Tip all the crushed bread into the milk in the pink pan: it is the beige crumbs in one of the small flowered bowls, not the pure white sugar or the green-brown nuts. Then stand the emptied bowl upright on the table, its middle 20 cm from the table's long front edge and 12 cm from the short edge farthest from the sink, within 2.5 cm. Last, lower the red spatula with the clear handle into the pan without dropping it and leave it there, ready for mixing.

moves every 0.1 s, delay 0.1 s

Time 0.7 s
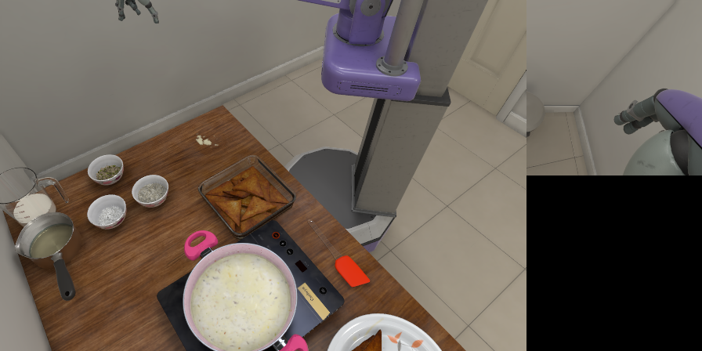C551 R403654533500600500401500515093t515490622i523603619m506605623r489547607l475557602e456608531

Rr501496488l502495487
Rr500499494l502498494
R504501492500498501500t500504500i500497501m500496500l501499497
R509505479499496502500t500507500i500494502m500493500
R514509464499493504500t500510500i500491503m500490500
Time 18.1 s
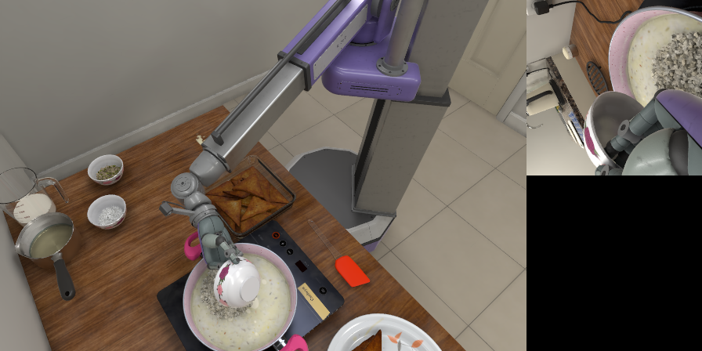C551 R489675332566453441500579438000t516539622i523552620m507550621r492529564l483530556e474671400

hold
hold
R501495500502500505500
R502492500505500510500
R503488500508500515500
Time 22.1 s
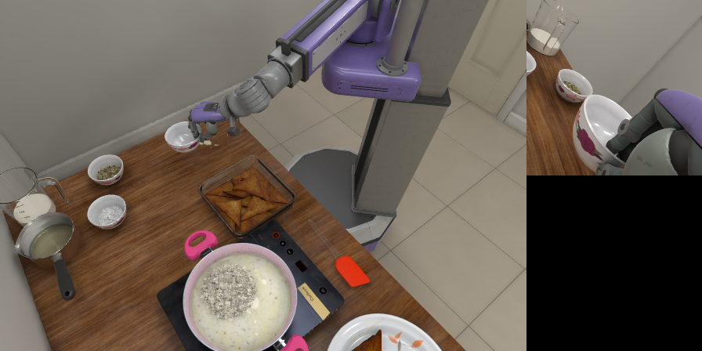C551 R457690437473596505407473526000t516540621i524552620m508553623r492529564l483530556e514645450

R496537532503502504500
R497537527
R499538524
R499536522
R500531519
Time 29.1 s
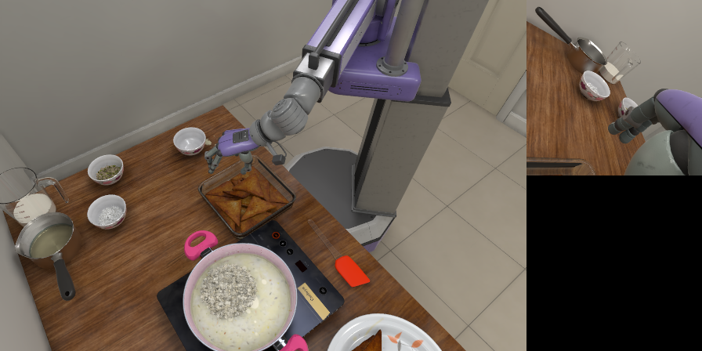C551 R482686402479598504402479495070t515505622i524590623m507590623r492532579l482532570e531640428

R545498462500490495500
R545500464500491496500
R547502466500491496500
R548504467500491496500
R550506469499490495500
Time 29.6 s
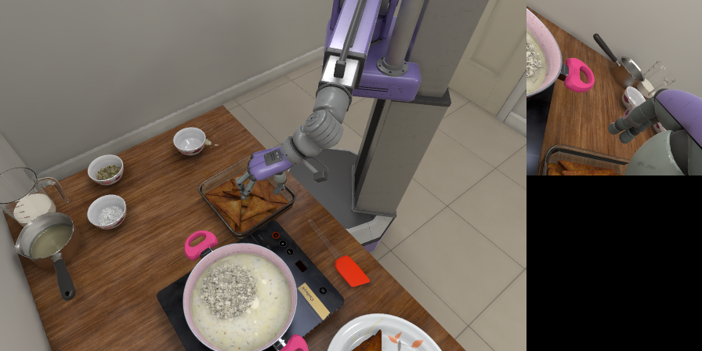C551 R503685383485599502403485479070t515505622i524590623m507590623r492532579l482532570e545637416

R551508471499490495500
R551509474500491495500
R551511475500491495500
R552513477500491495500
R553514479500491496500
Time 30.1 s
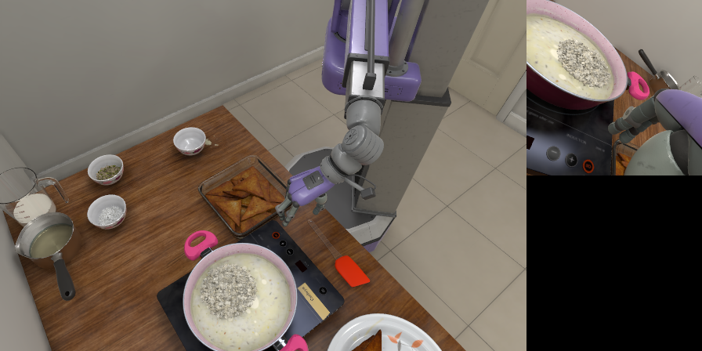C551 R528689369491600501407492465070t515505622i524590623m507590623r492532579l482532570e560639407

R554515481500492496500
R553516482500492496500
R550522484500492495500
R540523488500493496500
R523517494
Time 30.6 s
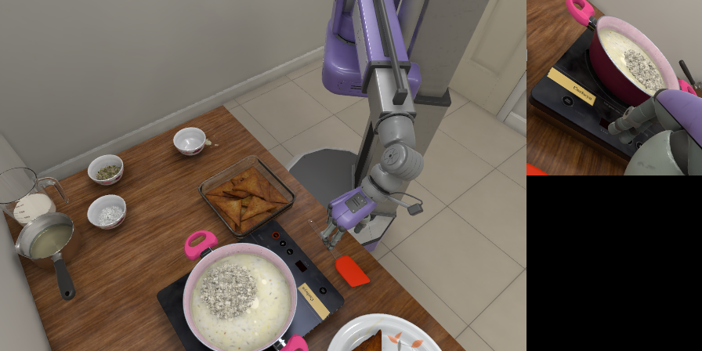C551 R553698359497600500412498452070t515505622i524590623m507590623r492532579l482532570e577645401

hold
R500500501
hold
hold
hold
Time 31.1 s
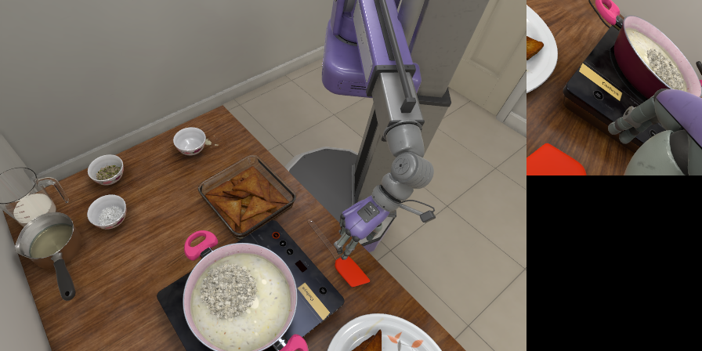C551 R559702357499600500414499449070t515505622i524590623m506590623r492532579l482532570e581648400

hold
R498499501
hold
hold
hold
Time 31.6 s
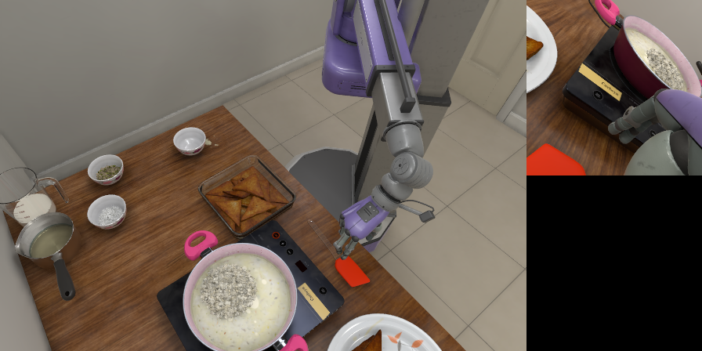C551 R559702357499600500414500449070t515505622i524590623m506590623r492532579l482532570e581648400

R499506501
R499515501
R499524500500499500500
R499528499
R499530500
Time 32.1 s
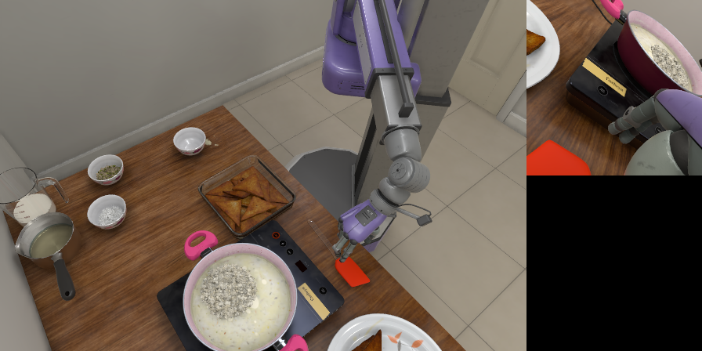C551 R559707357499600500414500449070t515505622i524590623m506590623r492532579l482532570e581652400

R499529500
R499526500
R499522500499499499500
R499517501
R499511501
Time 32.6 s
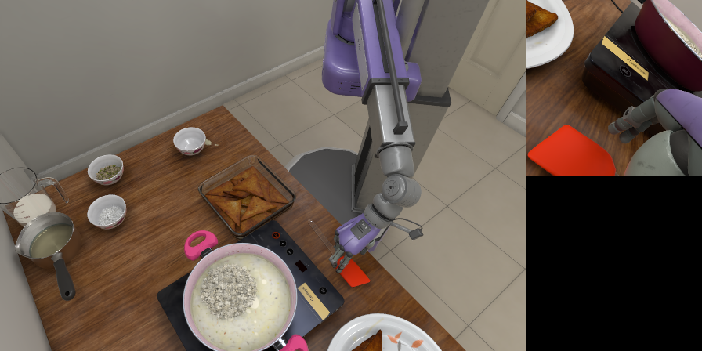C551 R559721357500600500414500448070t515505622i524590623m506590623r492532579l482532570e580664399

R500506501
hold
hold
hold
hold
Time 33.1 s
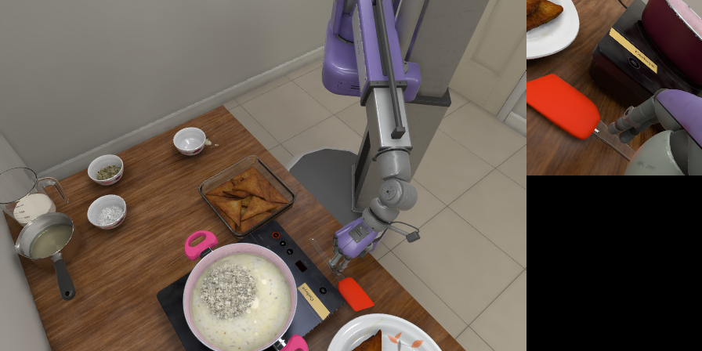C551 R559724357500600500415500448070t515505622i524590623m506590623r492532579l482532570e580667399

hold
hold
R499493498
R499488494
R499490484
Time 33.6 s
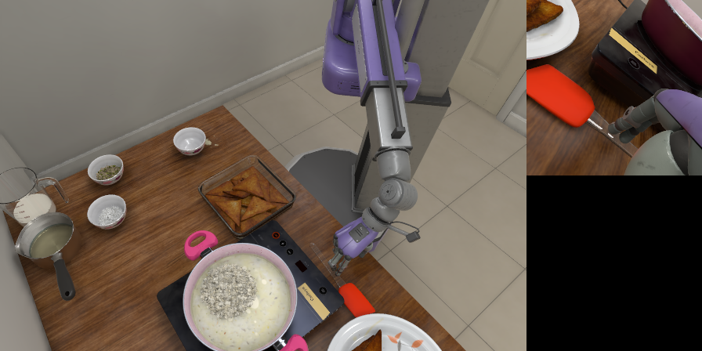C551 R559724356500600499415500448070t515505622i524590623m506590623r492532579l482532570e580666399

R499496475
R499501469
R499503470
R499505479
R499506489
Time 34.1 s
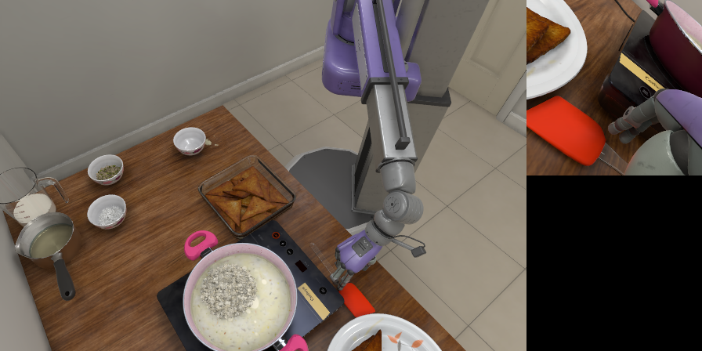C551 R559722345500600500415500448070t515505622i524590623m506590623r492532579l482532570e580665387

R499505496500499500500
hold
Rm502504499
Rm502505499
Rm503506499
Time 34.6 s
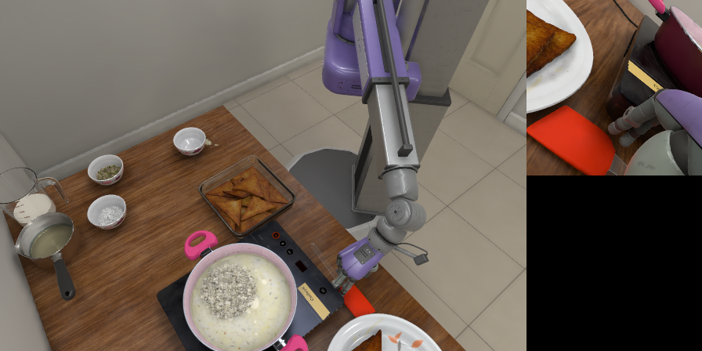C551 R559723342498600499414498448068t515505622i524590623m505587623r492532579l482532570e581667385

R499502500501497498500m503507499
R501502501501493498500m503507499
R503502503502488498500m503507499
R505501504502485498500m503506499
R506501505502486498500
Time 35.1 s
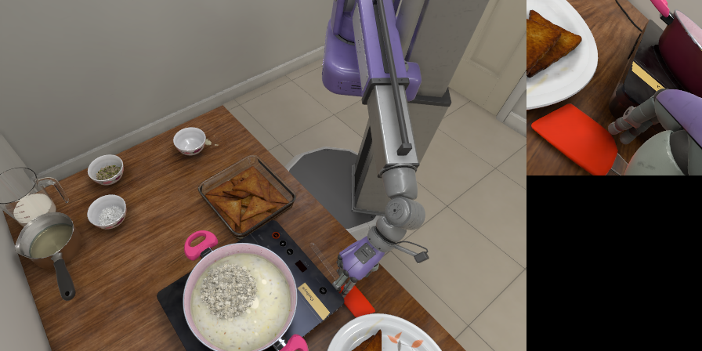C551 R560724343498600498418498443070t515505622i524590623m506590623r492532579l482532570e581667387

R504501504501490498500
R503501504500494499500m499498501
Rm498496501
hold
hold
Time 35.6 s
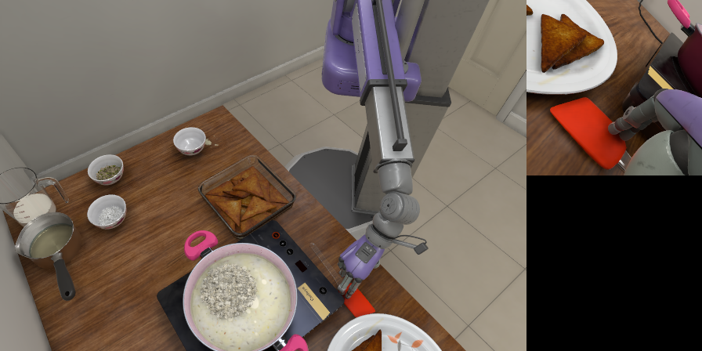C551 R562724344500600499427499431071t515505622i524590623m507592623r492532579l482532570e579667390

hold
R499500501
hold
R499501501
hold
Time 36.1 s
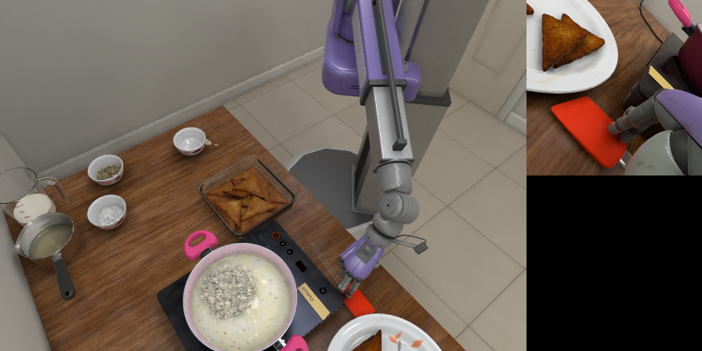C551 R562725344500600500427500431070t515505622i524590623m506591623r492532579l482532570e579667390

R500501501
Rm500499500
R500500504
R499500509
R498500514m500498500
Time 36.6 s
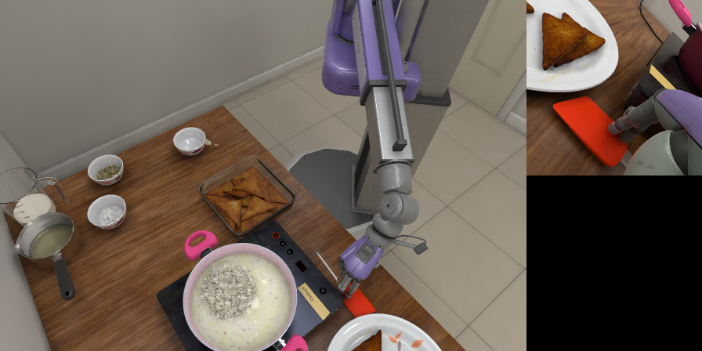C551 R562725344500600499427499431070t515505622i524590623m506591623r492532579l482532570e580668391

R498500519
R498501521m499497500
R498501522m499496500
R497500522m499498500
R497499522
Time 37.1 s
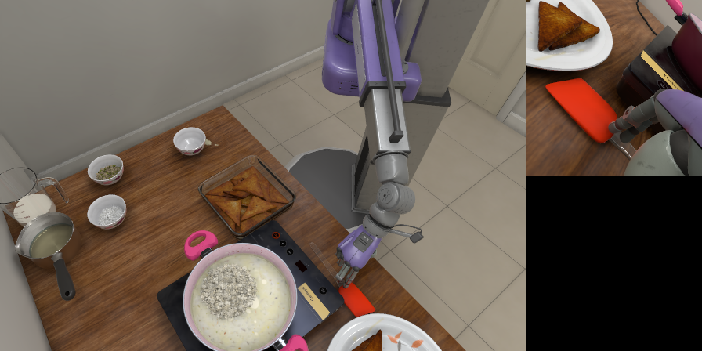C551 R561725352499600499427499431070t515505622i524591623m506590623r492532579l482532570e579668398

R498500520
R499500517
R499500512m500501500
hold
hold
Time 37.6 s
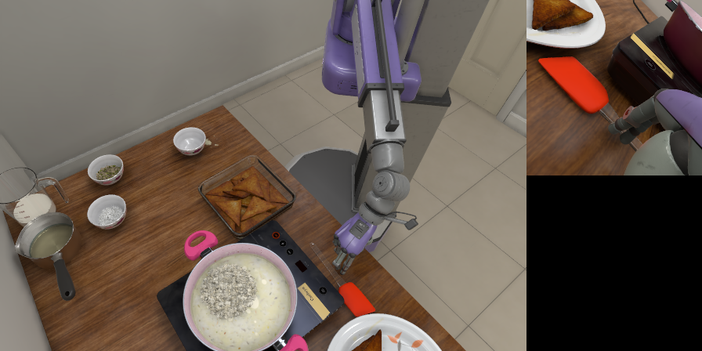C551 R561726360500600499427499431069t515505622i524590623m506589623r492532579l482532570e578668407

R499499501
hold
R500498501t500498500i500502500m501502500
R500495501t500495500i500504499m501505500
R499491499500501500500
R495490494500504500500
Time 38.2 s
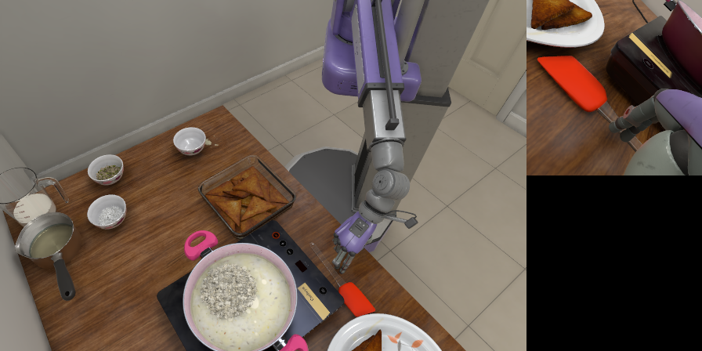C551 R561725361500600500427500431076t514502622i524593622m507593623r492532579l482532570e578667407

R492492488500508500500
R490496483500511500500
R490499482500512500500
R492503486500510500500
R494505491500507500500
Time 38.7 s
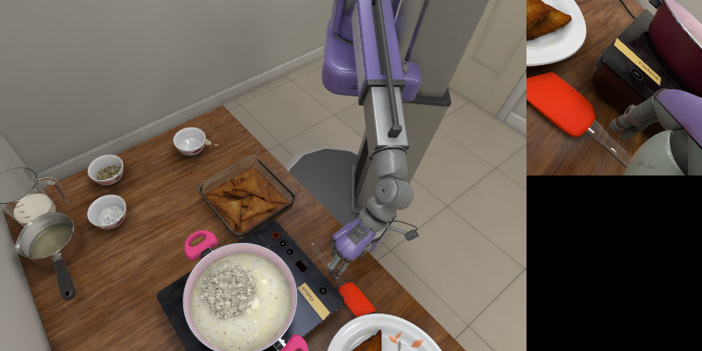C551 R557723354500600500418500443079t515500622i524594622m507595623r492532579l482532570e578665399

R497507496
R498507499
R499507501
R500505501
hold
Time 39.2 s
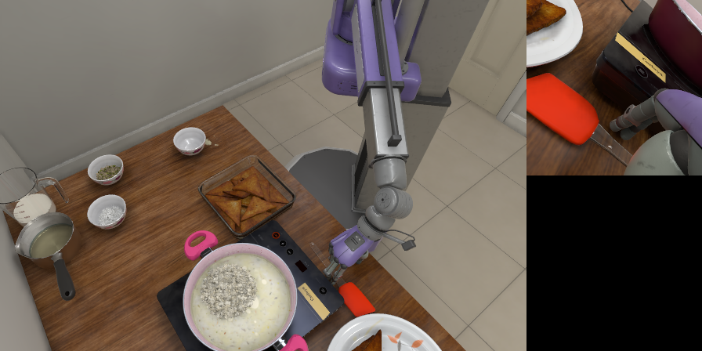C551 R556726352500600500416500446079t515500622i524594622m507595623r492532579l482532570e578668395

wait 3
Rt501502499i500498500m500498500
Rt501505500i500495501m500494500
Rt500505500i500497501
Ri500495501m500495500
Rt500503500i500494500m500495500
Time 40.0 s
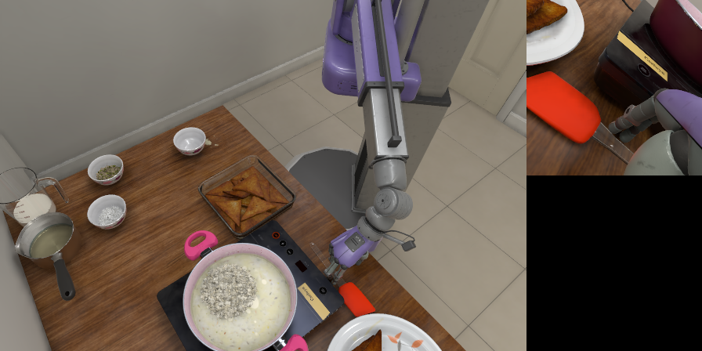C551 R556727352500600500416500446071t515504622i524591623m507590623r492532579l482532570e578669395

Rt500503500i500496500m500495500
Rt500503500i500496500m500495500
Rt500503500i500495500m500495500
Rt500503500i500494500m500495500
Rt500504500i500495500m500495500
